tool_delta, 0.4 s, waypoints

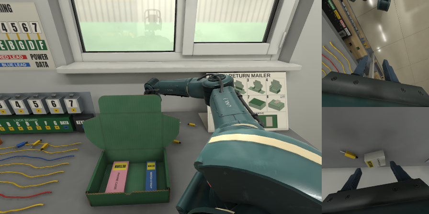R -75 409 720, -19 86 47, -93 0 -37, 82. L -451 358 49, 0 100 -1, -57 0 -82, 43. Base. Head -54 28. Camera 470, 0 47 88, 100 0 0

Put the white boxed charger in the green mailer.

R506503511501500499497 L500500500 B500500500 E500500
